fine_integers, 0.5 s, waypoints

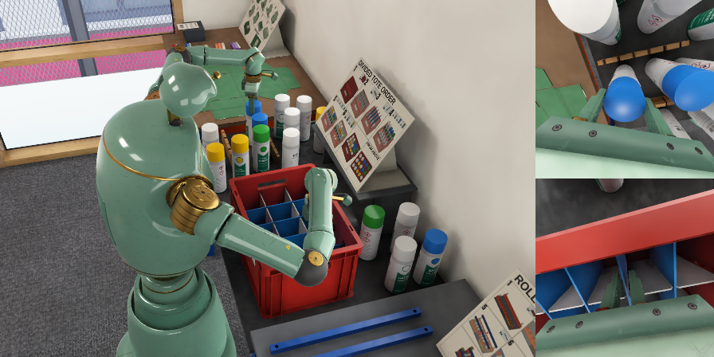R 458 -172 152, 0 0 -100, -3 -100 0, 16. L 482 544 189, 0 0 -100, -47 -88 0, 63. Base. Camera -37 -1133 1264, 25 73 -64, 95 -32 1
45823,-17163,15248,31394,-488,22,1576,48199,54416,18940,30431,-7610,3,6318,0,0,0

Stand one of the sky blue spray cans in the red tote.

45423,-19353,22410,31353,-1417,14,1576,48266,54545,27784,30516,-7626,207,5306,20,-2,-1
